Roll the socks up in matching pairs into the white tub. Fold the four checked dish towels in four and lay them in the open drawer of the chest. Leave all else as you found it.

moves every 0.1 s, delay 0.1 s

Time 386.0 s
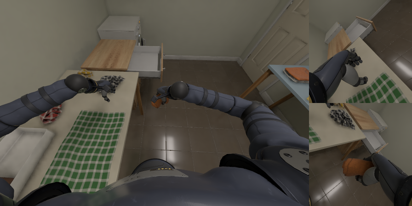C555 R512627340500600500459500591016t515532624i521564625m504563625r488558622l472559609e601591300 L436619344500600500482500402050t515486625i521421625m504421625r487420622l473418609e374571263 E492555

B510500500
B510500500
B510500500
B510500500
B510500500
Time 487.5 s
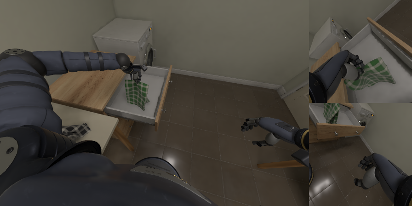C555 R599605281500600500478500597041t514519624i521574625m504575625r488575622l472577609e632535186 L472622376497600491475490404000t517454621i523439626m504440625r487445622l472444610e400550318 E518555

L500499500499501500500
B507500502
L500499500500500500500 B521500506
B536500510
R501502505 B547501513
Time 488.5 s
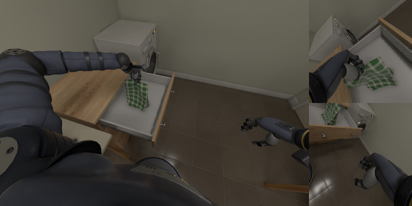C555 R599605281500600499478501597041t514519624i521574625m504575625r488575622l472577609e631535184 L472623376497599489475489404000t517454621i523439626m504440625r487445622l472444610e400550316 E518555

hold
hold
hold
hold
hold
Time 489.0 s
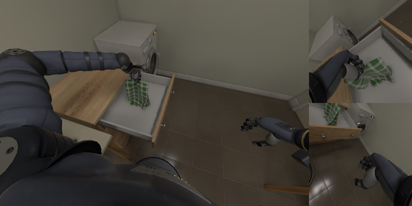C555 R599605281500600500478500597041t514519624i521574625m504575625r488575622l472577609e632535186 L472622376497599490475489404000t517454621i523439626m504440625r487445622l472444610e400550317 E518555

hold
hold
hold
hold
hold
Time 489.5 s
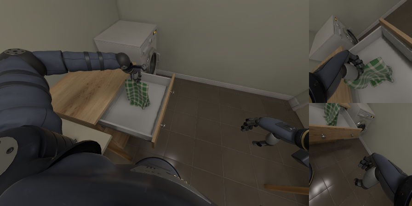C555 R599605281500600500478500597041t514519624i521574625m504575625r488575622l472577609e632535186 L472622376497599490475490404000t517454621i523439626m504440625r487445622l472444610e400550318 E518555

hold
hold
hold
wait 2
L501502502
L502503505
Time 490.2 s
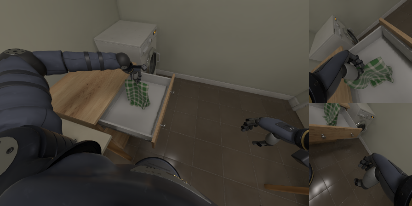C555 R599605281500600500478500597041t514519624i521574625m504575625r488575622l472577609e632535186 L473623377497599490475490404000t517454621i523439626m504440625r487445622l472444610e400550318 E518555

L502504506499501500500
L503505507
L503506507
L503506507500501500500
L503506508499501500500
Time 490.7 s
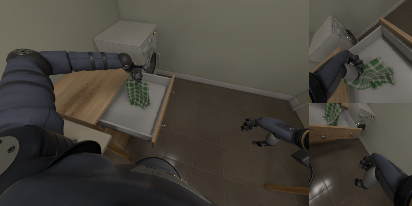C555 R599605281500600500478500597041t514519624i521574625m504575625r488575622l472577609e632535186 L474625380497599489474488404000t517454621i523439626m504440625r487445622l472444610e403551320 E518555

L503507509499501500500
L504508510499501500500
L504508510
L504509510500501500500
L504510510499501500500
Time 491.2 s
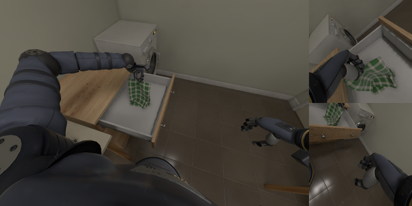C555 R599605281500600500478500597041t514519624i521574625m504575625r488575622l472577609e632535186 L476630386496599487471487405000t517454621i523439626m504440625r487445622l472444610e408554323 E518555

L504510511
L504509511
L504510510500500501500
L504510509499500501500
L503509508
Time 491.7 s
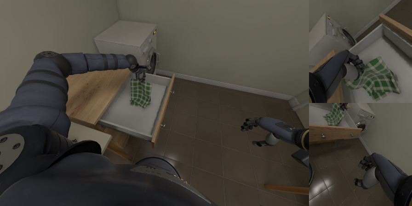C555 R599605281500600500478500597041t514519624i521574625m504575625r488575622l472577609e632535186 L478636391495599485471484405000t517454621i523439626m504440625r487445622l472444610e415557326 E518555

L503509508
L502509507500500500500
L502508506e509503504
L502507506499500500500e510500504
L503506506e509502503
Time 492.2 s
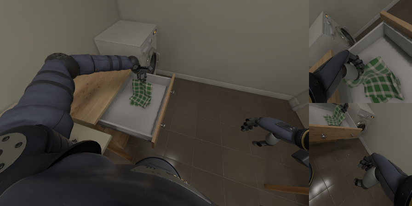C555 R599605281500600500478500597041t514519624i521574625m504575625r488575622l472577609e632535186 L479640395495599484471484406000t517454621i523439626m504440625r487445622l472444610e419559328 E518555

L502506505
L501506504
hold
hold
hold
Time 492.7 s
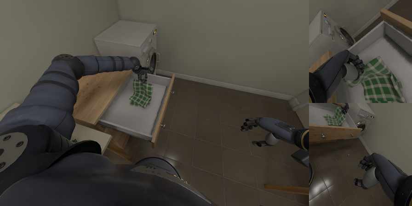C555 R599605281500600500478500597041t514519624i521574625m504575625r488575622l472577609e632535186 L480643397495599484471483406000t517454621i523439626m504440625r487445622l472444610e422560329 E518555

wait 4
R500503500e500503500 L500499500e501501501
R500507500e500507500 Le500503500
R500511500e500511500 Le498506500
R500513500e500514499 L500499500e497507500
R500516500e500517499 Le497509500
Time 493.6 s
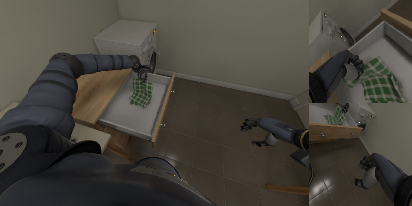C555 R599606281500600500478500597041t514519624i521574625m504575625r488575622l472577609e632534186 L480639397495599484471483406000t517454621i523439626m504440625r487445622l472444610e421558329 E518555

R500518500e500518500 Le497510500
R500519500e500519500 L501500500499500500500e497510500
R500518500e499519499 Le497510500
R500516499e499517499 Le497510499
R499513499e500514500 Le497508499
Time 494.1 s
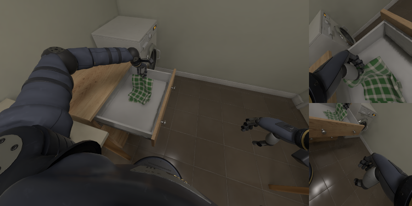C555 R599605281500600500478500597041t514519624i521574625m504575625r488575622l472577609e632535186 L480628397495598483471483406000t517454621i523439626m504440625r487445622l472444610e419553328 E518555

R499510500e500510500 Le498506499
R500507500e500507501 L500501499
L500501500
hold
R500501500
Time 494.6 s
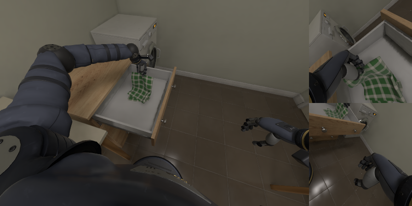C555 R599605281500600500478500597041t514519624i521574625m504575625r488575622l472577609e632535186 L480625397495598483471483406000t517454621i523439626m504440625r487445622l472444610e419552328 E518555

hold
hold
L501502502
L501504504
L502505506
L502505507
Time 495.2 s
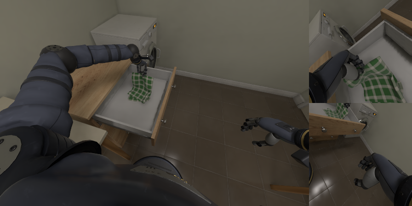C555 R599605281500600500478500597041t514519624i521574625m504575625r488575622l472577609e632535186 L481626398495598483471482406000t517454621i523439626m504440625r487445622l472444610e420553329 E518555

L502506507
L502507507
L503507508501500500500
L503507509
L503509509
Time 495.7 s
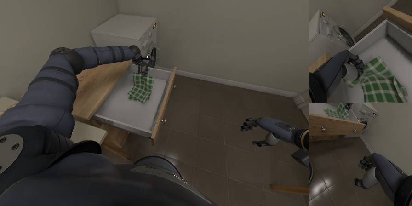C555 R599605281500600500478500597041t514519624i521574625m504575625r488575622l472577609e632535186 L482630402495599484471483406000t517454621i523439626m504440625r487445622l472444610e424555330 E518555

L503510510
L504510510
L503510510
L504511510501500500500
L504511510
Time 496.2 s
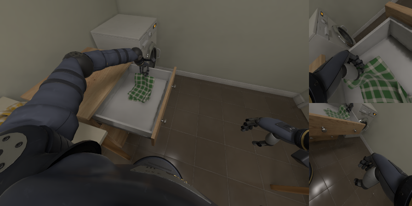C555 R599605281500600500478500597041t514519624i521574625m504575625r488575622l472577609e632535186 L484636408495599484471483406000t517454621i523439626m504440625r487445622l472444610e432561332 E518555

L503511509502500500500
L503510508504500499500
L502510507504500499500
L502509507503500499500
L502509507503500499500
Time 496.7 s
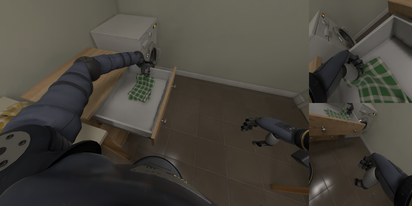C555 R599605281500600500478500597041t514519624i521574625m504575625r488575622l472577609e632535186 L486641413496599489471488405000t517454621i523439626m504440625r487445622l472444610e437565332 E518555

L502509506
L502508505502500500500
L502506505503500499500
L501506504
L501506504502500499500
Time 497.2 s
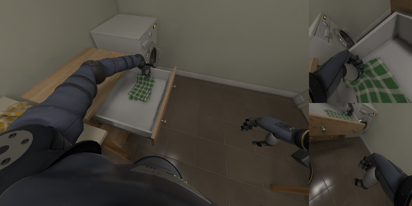C555 R599605281500600500478500597041t514519624i521574625m504575625r488575622l472577609e632535186 L486645416498600493471492405000t517454621i523439626m504440625r487445622l472444610e440568332 E518555

L501504502
hold
hold
hold
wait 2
L499494497
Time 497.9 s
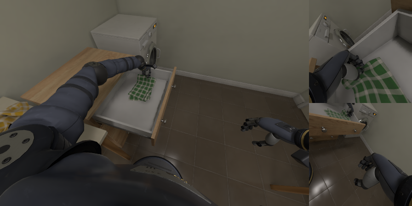C555 R599605281500600500478500597041t514519624i521574625m504575625r488575622l472577609e632535186 L487647416498600494471494405000t517454621i523439626m504440625r487445622l472444610e441570332 E518555

L499488493
L498484491
L498485490e485483501
L498485490e485484500
L498484490499501500500
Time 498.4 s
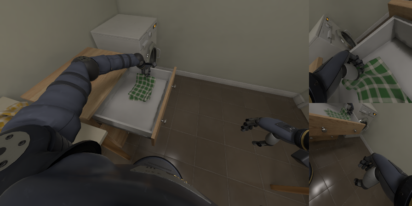C555 R599605281500600500478500597041t514519624i521574625m504575625r488575622l472577609e632535186 L486640412498600494471494405000t517454621i523439626m504440625r487445622l472444610e435564332 E518555

L497484489
L498483489
L498483488
L498482487
L497481486
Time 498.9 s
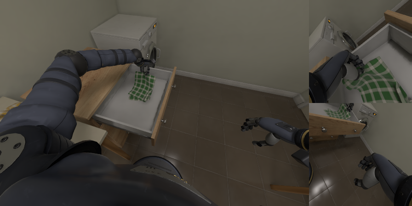C555 R599605281500600500478500597041t514519624i521574625m504575625r488575622l472577609e632535186 L485631406498600494470493405000t517454621i523439626m504440625r487445622l472444610e426557331 E518555

L497480485500501500500
L497479484
L497479484501500500500
L497478483e485485493
L497477481
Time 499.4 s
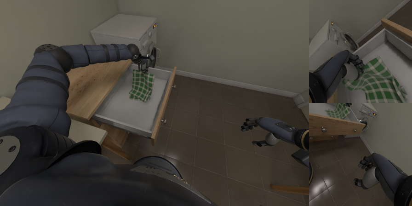C555 R599605281500600500478500597041t514519624i521574625m504575625r488575622l472577609e632535186 L483619397498600495470495405000t517454621i523439626m504440625r487445622l472444610e415549327 E518555

L497476480501500499500
L497476480
L497475479
L497475478501500500500
L497475478
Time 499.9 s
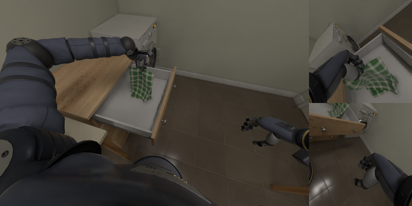C555 R599605281500600500478500597041t514519624i521574625m504575625r488575622l472577609e632535186 L482605386499600498470497405000t517454621i523439626m504440625r487445622l472444610e406544321 E518555

L497475478501500500500
L497475477e487489490
L497475476501501499500e487489489
L498475476
L498475476500500500500
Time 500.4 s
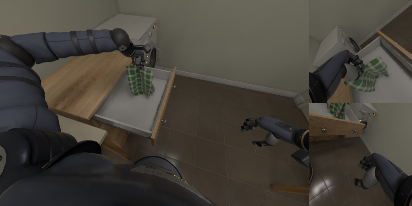C555 R599605281500600500478500597041t514519624i521574625m504575625r488575622l472577609e632535186 L480593374500600500469500405000t517454621i523439626m504440625r487445622l472444610e400540317 E518555

L498474477
L499473477
L499473477
L500474477
L500476477
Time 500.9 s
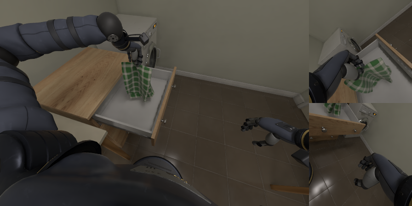C555 R599605281500600500478500597041t514519624i521574625m504575625r488575622l472577609e632535186 L479579362500600500470500405000t517454621i523439626m504440625r487445622l472444610e395536312 E518555

L499478478e496489493
L499482479
L499485478
L499489478
L499492480
